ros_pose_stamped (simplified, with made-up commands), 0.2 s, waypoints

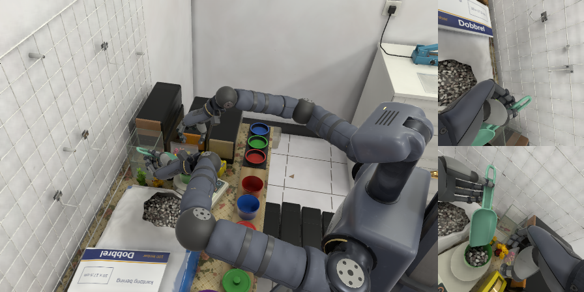R 678 -113 188, 4 4 -100, 93 37 5, 44, tips 15 18 124, 24 76 125, 6 76 125, -10 40 66, -22 39 60. L 725 68 236, 95 -30 2, -25 -73 64, 0, tips 15 -38 124, 22 -53 125, 4 -50 126, -12 -48 121, -27 -47 108. Base. Camera 125 691 1044, 36 -65 -67, -86 -50 3
right_pose: {position: {x: 0.6777, y: -0.1132, z: 0.1880}, orientation: {x: 0.562, y: 0.827, z: 0.028, w: 0.006}}
right_gripper: {position: 0.0436}
right_thumb: {thumb_x: 0.0151, thumb_y: 0.0178, thumb_z: 0.1241}
right_index: {index_x: 0.0235, index_y: 0.0762, index_z: 0.1252}
right_middle: {middle_x: 0.0064, middle_y: 0.0765, middle_z: 0.1247}
right_ring: {ring_x: -0.0100, ring_y: 0.0403, ring_z: 0.0664}
right_little: {little_x: -0.0217, little_y: 0.0393, little_z: 0.0600}
left_pose: {position: {x: 0.7250, y: 0.0682, z: 0.2355}, orientation: {x: 0.686, y: 0.134, z: 0.626, w: 0.345}}
left_gripper: {position: 0.0000}
left_thumb: {thumb_x: 0.0145, thumb_y: -0.0379, thumb_z: 0.1243}
left_index: {index_x: 0.0220, index_y: -0.0528, index_z: 0.1251}
left_middle: {middle_x: 0.0043, middle_y: -0.0505, middle_z: 0.1255}
left_ring: {ring_x: -0.0124, ring_y: -0.0476, ring_z: 0.1206}
left_little: {little_x: -0.0268, little_y: -0.0472, little_z: 0.1084}
base: {forward: 0.0000, left: 0.0000, turn_left: 0.000}

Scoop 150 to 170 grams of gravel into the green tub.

right_pose: {position: {x: 0.6779, y: -0.1125, z: 0.1879}, orientation: {x: 0.559, y: 0.829, z: 0.024, w: 0.007}}
right_gripper: {position: 0.0438}
right_thumb: {thumb_x: 0.0152, thumb_y: 0.0174, thumb_z: 0.1241}
right_index: {index_x: 0.0235, index_y: 0.0754, index_z: 0.1256}
right_middle: {middle_x: 0.0063, middle_y: 0.0767, middle_z: 0.1253}
right_ring: {ring_x: -0.0101, ring_y: 0.0403, ring_z: 0.0665}
right_little: {little_x: -0.0215, little_y: 0.0393, little_z: 0.0601}
left_pose: {position: {x: 0.7310, y: 0.0746, z: 0.2415}, orientation: {x: 0.686, y: 0.137, z: 0.625, w: 0.348}}
left_thumb: {thumb_x: 0.0130, thumb_y: -0.0669, thumb_z: 0.1102}
left_index: {index_x: 0.0199, index_y: -0.0377, index_z: 0.1181}
left_middle: {middle_x: 0.0041, middle_y: -0.0439, middle_z: 0.1224}
left_ring: {ring_x: -0.0110, ring_y: -0.0420, ring_z: 0.1177}
left_little: {little_x: -0.0263, little_y: -0.0466, little_z: 0.1081}
